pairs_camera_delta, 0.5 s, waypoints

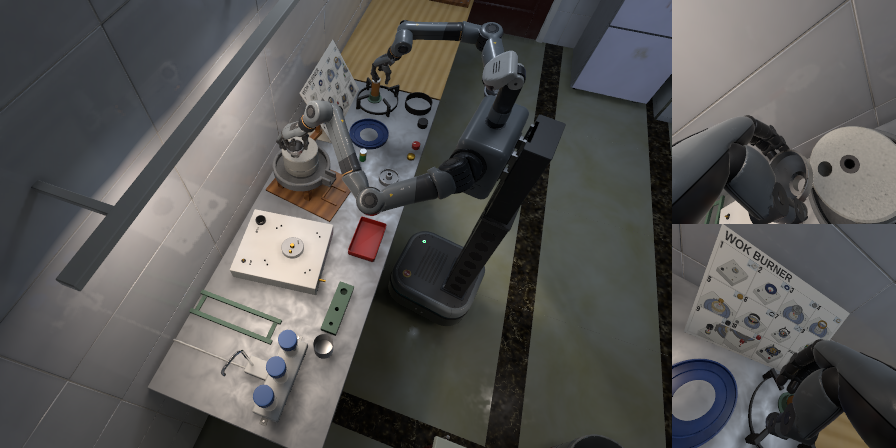R 210 -664 1856, 13 60 79, -80 -41 44, 35, tips 17 21 123, 26 73 125, 6 73 125, -13 40 67. L -156 -300 1542, 2 54 84, 99 10 -9, 61, tips 17 -7 124, 27 -85 125, 6 -85 125, -13 -42 57. Base. Camera 2293, 0 -53 -85

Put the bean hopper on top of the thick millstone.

R: position x=+0 y=+0 z=+0 rotation rx=-0.1 ry=+0.0 rz=+0.0 grip=+1 thumb thumb_x=-1 thumb_y=+0 thumb_z=+0 index index_x=+0 index_y=+0 index_z=+0 ring ring_x=+0 ring_y=+0 ring_z=-1 | L: position x=-13 y=-17 z=+43 rotation rx=+0.2 ry=-1.6 rz=-1.8 grip=-15 thumb thumb_x=+1 thumb_y=-13 thumb_z=+0 index index_x=-1 index_y=+7 index_z=+0 middle middle_x=+0 middle_y=+5 middle_z=+0 ring ring_x=+0 ring_y=+1 ring_z=+0 | base forward=+0 left=+0 turn_left=+0.0
